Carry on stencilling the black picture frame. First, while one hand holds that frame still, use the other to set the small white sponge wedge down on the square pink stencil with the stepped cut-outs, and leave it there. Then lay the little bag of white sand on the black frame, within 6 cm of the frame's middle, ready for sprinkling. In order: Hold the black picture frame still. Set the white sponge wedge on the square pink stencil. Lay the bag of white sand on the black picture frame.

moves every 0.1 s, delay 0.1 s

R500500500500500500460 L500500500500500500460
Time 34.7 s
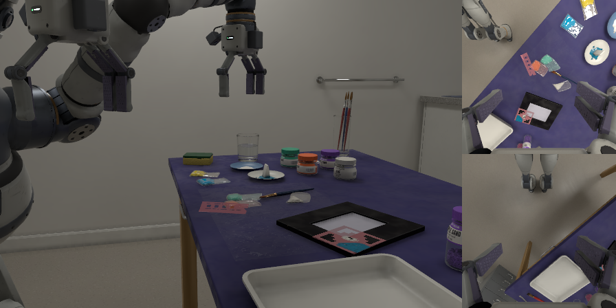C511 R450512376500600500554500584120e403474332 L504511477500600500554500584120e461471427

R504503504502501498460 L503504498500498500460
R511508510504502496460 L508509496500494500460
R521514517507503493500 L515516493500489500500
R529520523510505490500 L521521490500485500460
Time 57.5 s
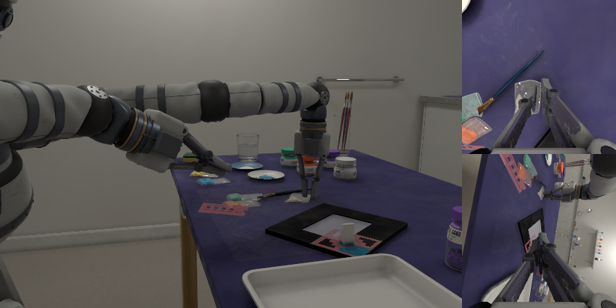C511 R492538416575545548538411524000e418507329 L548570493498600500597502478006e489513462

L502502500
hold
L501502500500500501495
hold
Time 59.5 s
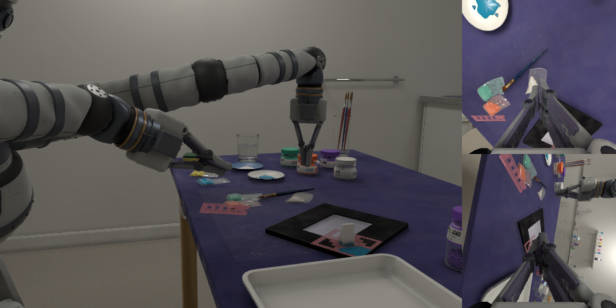C511 R492538416575545548538411525000e418507329 L544548492499600500597502478000e487501458

hold
hold
L502509500500504500534
L504518501500507500500
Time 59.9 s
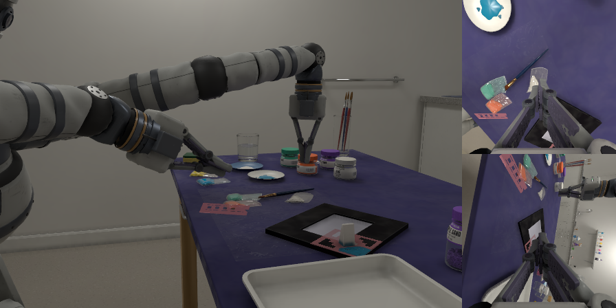C511 R492538416575545548538411524000e418507329 L544548492498600500597502477000e487502459

L505526503500510500500
L505529504500511499500
L505529503500510499500
L504528502500508499500
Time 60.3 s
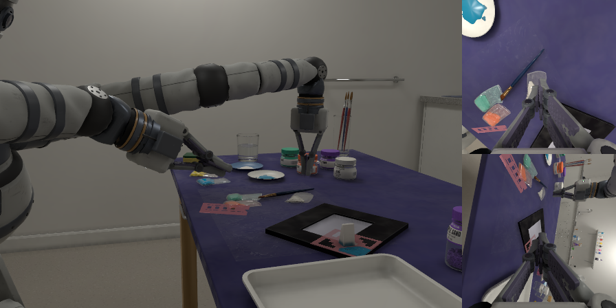C511 R492538416575545548538411525000e418507329 L545559493499600501593501464013e488507459

L503524501500505499500
L501519500
L500514500
L500511500e502508499
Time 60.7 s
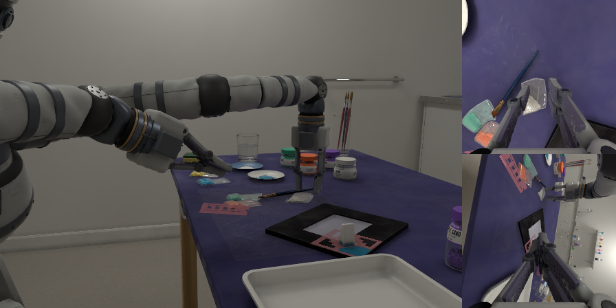C511 R492538416575545548538411524000e418507329 L546568493499600500591501458034e488511459

L500507500e502507500
hold
hold
L500502500500500500494
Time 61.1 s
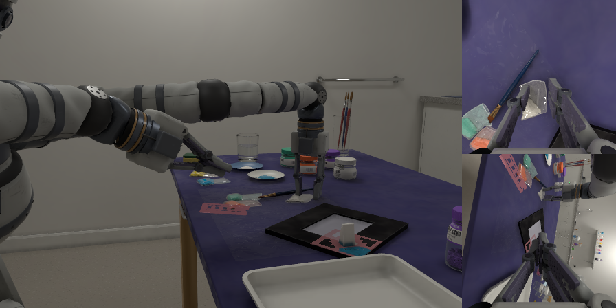C511 R492538416575545548538411524000e418507329 L546570494500600500591501458034e489513459

hold
hold
hold
hold
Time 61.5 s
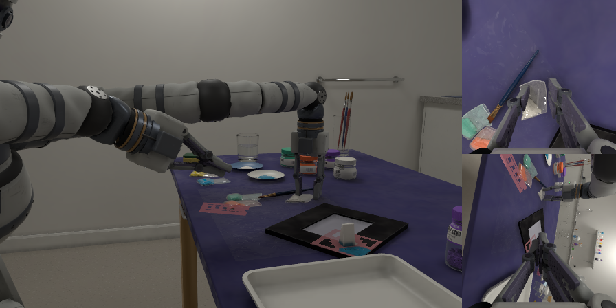C511 R492538416575545548538411524000e418507329 L546570494500600500591500458032e489513459

hold
L500502500500500501493
L501502499
L502502499500500500495
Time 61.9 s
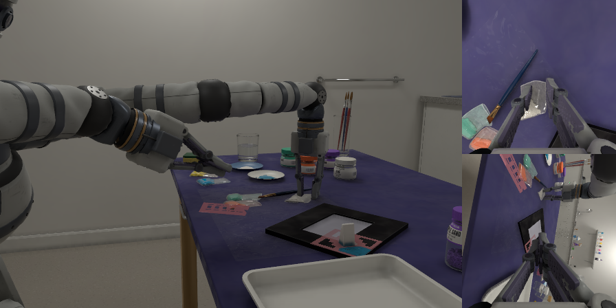C511 R492538416575545548538411524000e418507329 L547570493499600500591501458021e489513459

L503502499
L503502499500500500494
L504502498
L504501499500500501497
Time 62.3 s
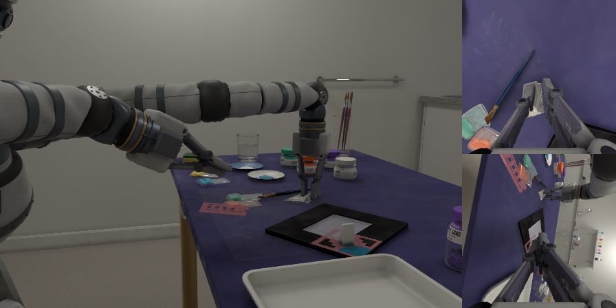C511 R492538416575545548538411524000e418507329 L548570493499600500591501458011e489513461

L504502499500500500500
L503501499500500500495
L503502498
L503501499
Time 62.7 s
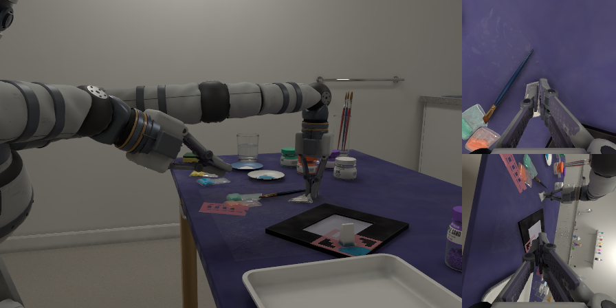C511 R492538416575545548538411524000e418507329 L549570492499600501591501458000e489514463

hold
hold
hold
L501502500
hold
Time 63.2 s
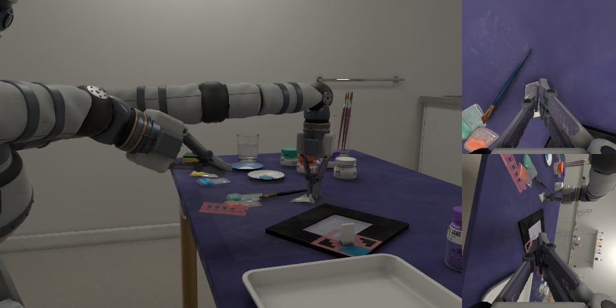C511 R492538416575545548538411524000e418507329 L549570492499600501591501458001e488514464

hold
hold
hold
hold
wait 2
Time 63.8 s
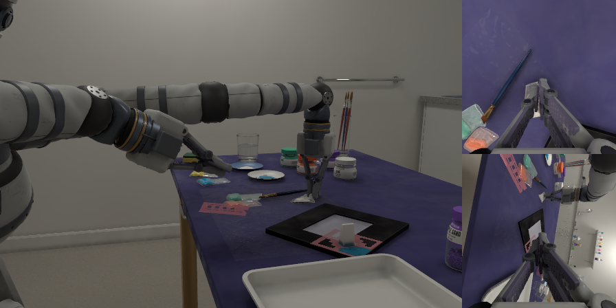C511 R492538416575545548538411524000e418507329 L549570492499600501591501458001e488514464

hold
hold
hold
hold
hold
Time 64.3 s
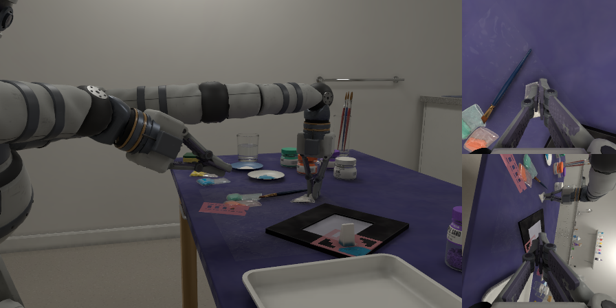C511 R492538416575545548538411524000e418507329 L549570492499600501591501458000e488514464

hold
hold
hold
hold
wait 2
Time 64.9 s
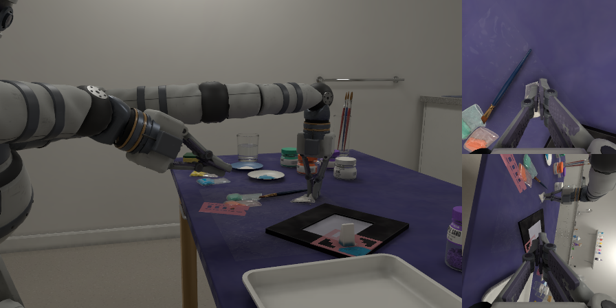C511 R492538416575545548538411524000e418507329 L549570492499600501591501458000e488514464

hold
hold
hold
hold
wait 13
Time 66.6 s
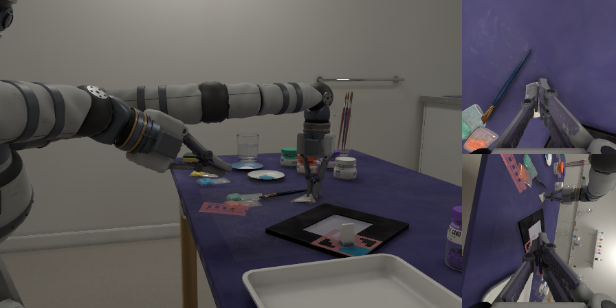C511 R492538416575545548538411524000e418507329 L549570492499600501591501458001e488514464

hold
hold
hold
hold
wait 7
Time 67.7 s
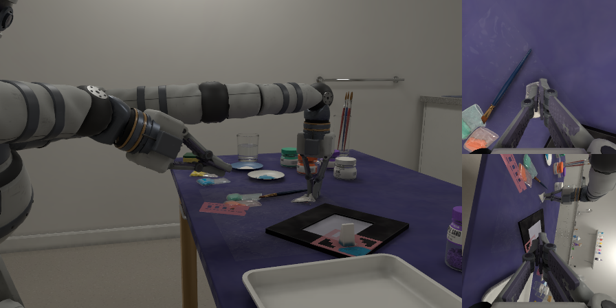C511 R492538416575545548538411524000e418507329 L549570492499600501591501458001e488514464

hold
hold
L501500500
L500498500
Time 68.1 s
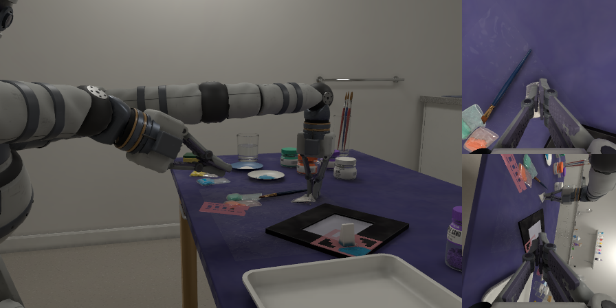C511 R492538416575545548538411524000e418507329 L550570492499600501591501458001e488514465

L499494499
L498488498
L497481496
L496476495
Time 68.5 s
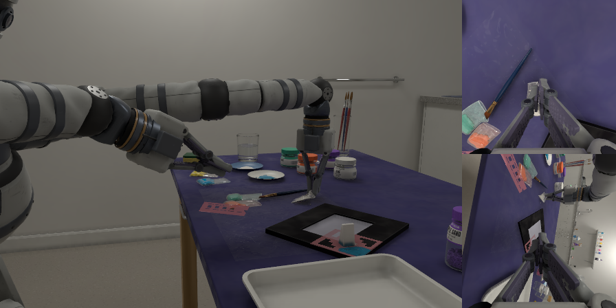C511 R492538416575545548538411525000e418507329 L549566491499600500591501458001e488511462

L495473494
L495472494
L495473495
L496476496e498490495
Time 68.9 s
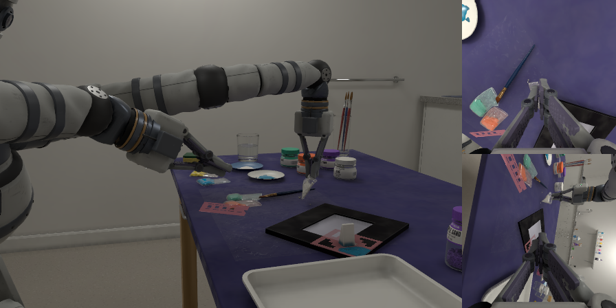C511 R492538416575545548538411524000e418507329 L547554489499600501591501458001e487504459

L496481497
L497487497
L499493498
hold
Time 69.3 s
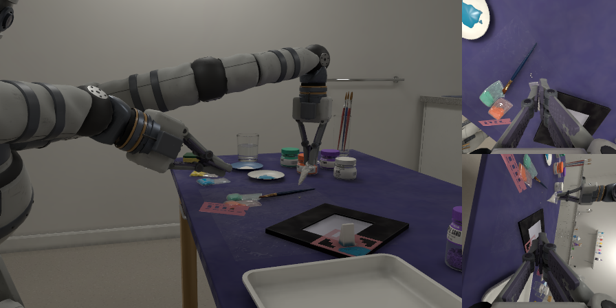C511 R492538416575545548538411524000e418507329 L546548488499600501591501458001e487502457

L500500500
hold
hold
hold
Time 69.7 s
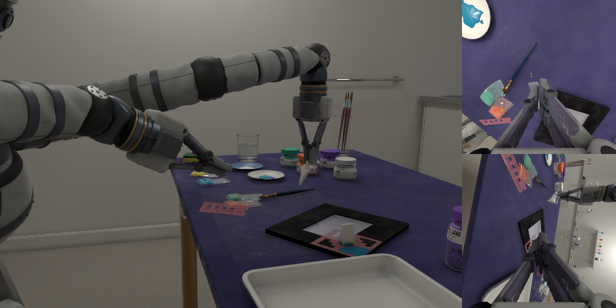C511 R492538416575545548538411524000e418507329 L546548488499600501591501458001e487502458

hold
hold
hold
hold
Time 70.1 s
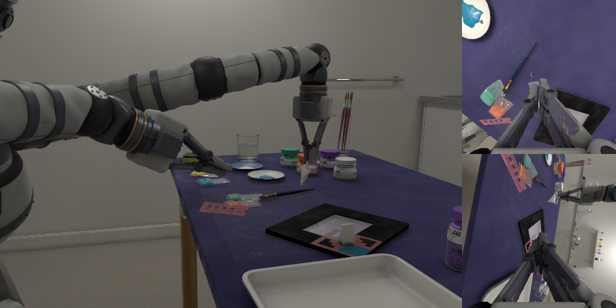C511 R492538416575545548538411524000e418507329 L546548488499600501591501458001e487502458

hold
hold
hold
hold
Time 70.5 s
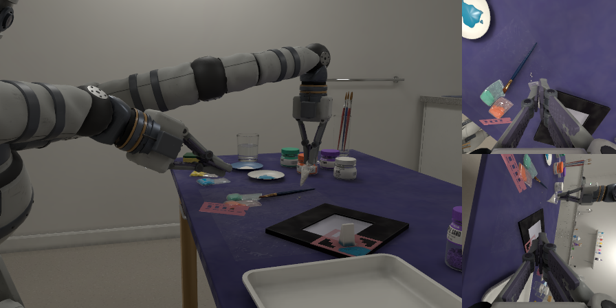C511 R492538416575545548538411524000e418507329 L546548488499600501591501458001e487502458

hold
hold
hold
hold
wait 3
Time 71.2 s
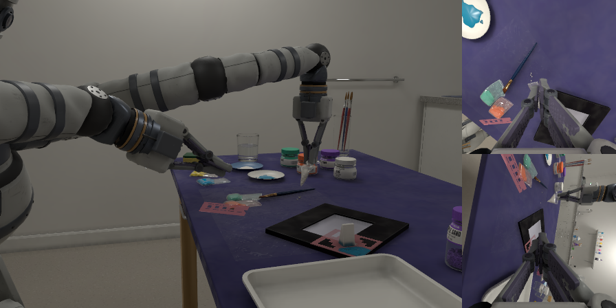C511 R492538416575545548538411524000e418507329 L546548488499600501591501458001e487502458

hold
hold
hold
hold
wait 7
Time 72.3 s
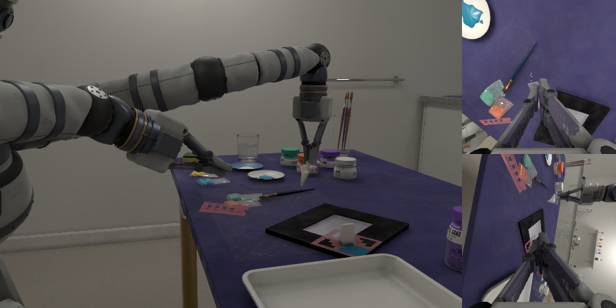C511 R492538416575545548538411524000e418507329 L546548488499600501591501458001e487502458

hold
hold
hold
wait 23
L501500493
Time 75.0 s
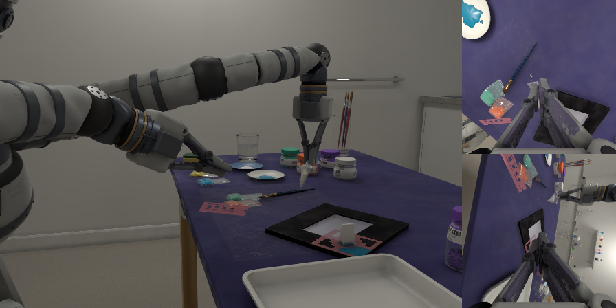C511 R492538416575545548538411524000e418507329 L546548488499600501591501458000e487502458

L502501484500500499500
L503502474500500498500
L504502467
L505502461500500498500
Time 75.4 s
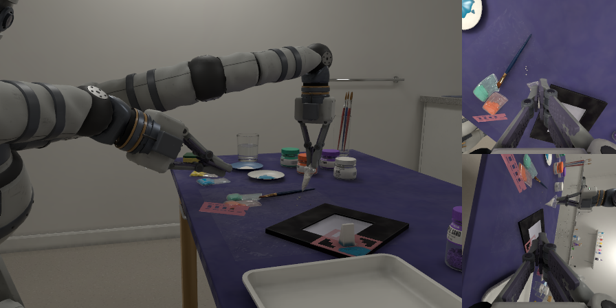C511 R492538416575545548538411524000e418507329 L547549478501600500591499458000e486501449

L506503458499500498500
L506503456499500498500e495504472
L505503458499500498500e495504476
L506504457499500498500e493505477
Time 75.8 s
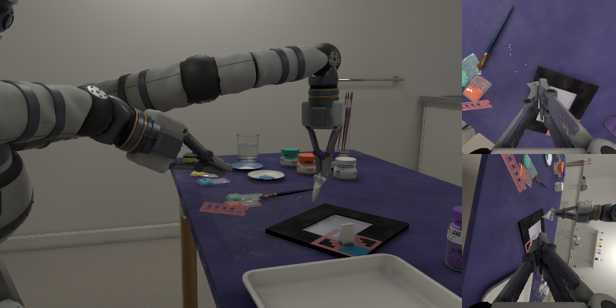C511 R492538416575546548538411524000e418508329 L549550461504600500591496458000e484502438

L507504459499500498500
L507511465500500498500
L508516473
L508522485
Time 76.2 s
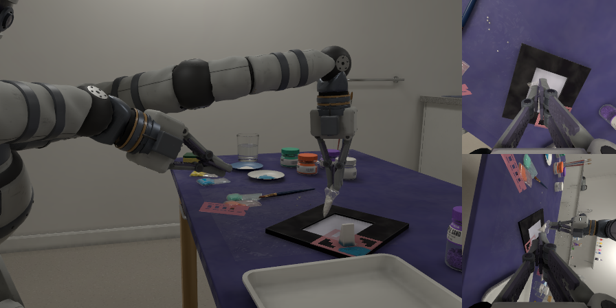C511 R492538416575545548538411524000e418507329 L552554446506600500591494458000e482505432

L508524497
L506523504
L504518505
L503515505
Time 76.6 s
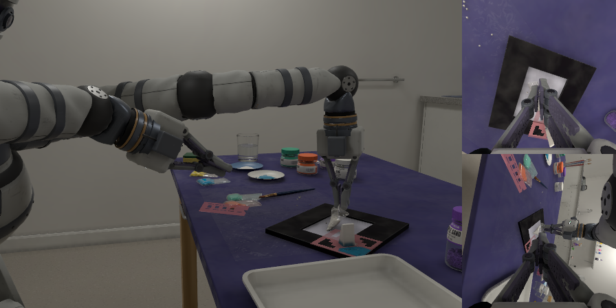C511 R492538416575545548538411524000e418507329 L554563446506600500591494458001e484509434

L503512505500500499533
L502507504
hold
L500500500
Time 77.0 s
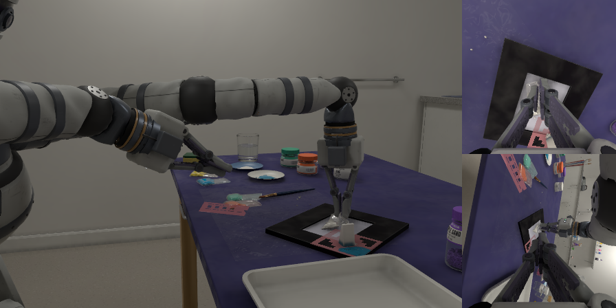C511 R492538416575545548538411524000e418507329 L555566448507600499591493458016e484511435

hold
hold
hold
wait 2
L498491500
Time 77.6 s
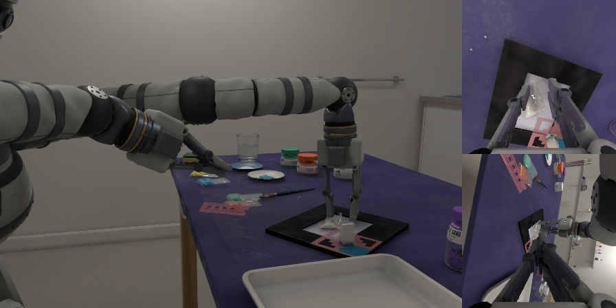C511 R492538416575545548538411524000e418507329 L555567447507600500591493458034e484511435

L496480500500500500536
L491468501e496486492
L487463501
L479462502
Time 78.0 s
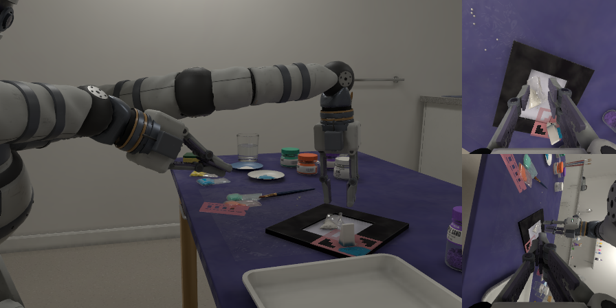C511 R492538416575545548538411524000e418508329 L552555448508600499591493458034e482506431

L472462503
L469467503
L471472503e486485482
L478479502
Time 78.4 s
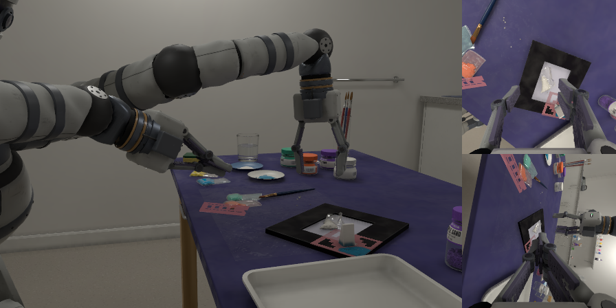C511 R492538416575545548538411524000e418508329 L540542449508600499590492458070e475497422

L485486501
L492493501
hold
L499500500500500501500
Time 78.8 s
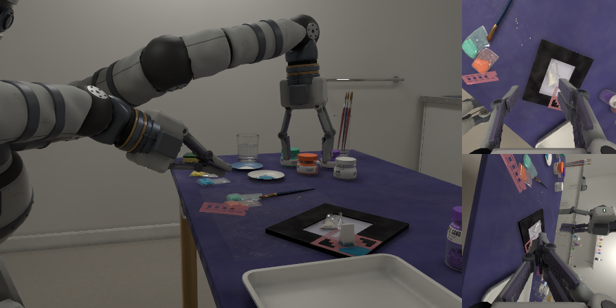C511 R492538416575545548538411524000e418508329 L536538450508600499591493458070e473495420

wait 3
R500500500500500500540
R500500500500500500540
R500500500500500500540
R500500500500500500540
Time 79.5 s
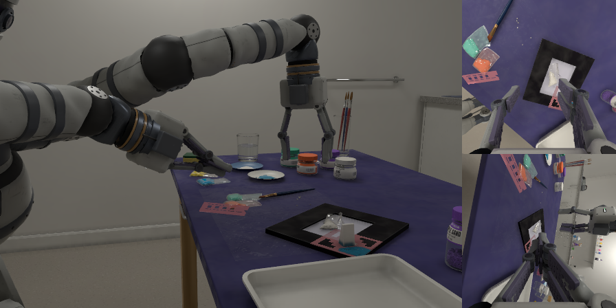C511 R492538416575545548538411524004e418508329 L536538450507600499591493458070e473495420

R500500500500500500540
R500500500500500500540
R500500500500500500526
hold
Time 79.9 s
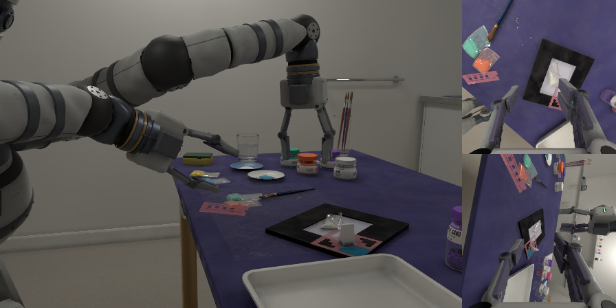C511 R492538416575545548538411524070e418508329 L536538450507600499591493458070e473495420

hold
hold
hold
hold
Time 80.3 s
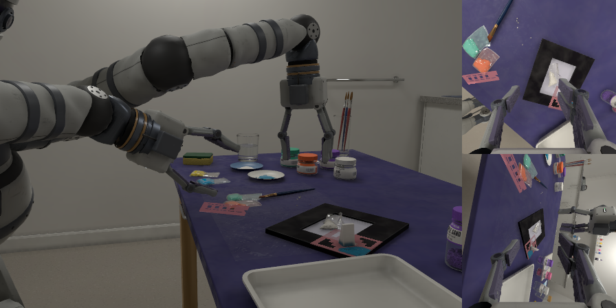C511 R492538416575545548538411524070e418508329 L536538450507600499591493458070e473495420

hold
hold
hold
hold
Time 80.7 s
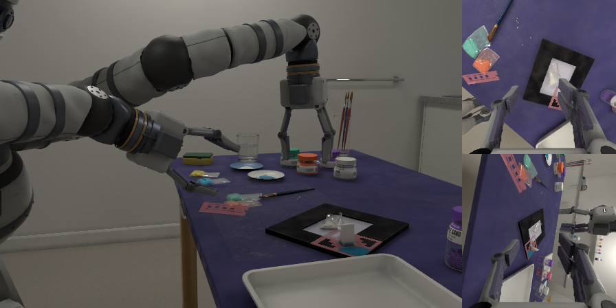C511 R492538416575545548538411524070e418508329 L536538450507600499591493458070e473495420

done
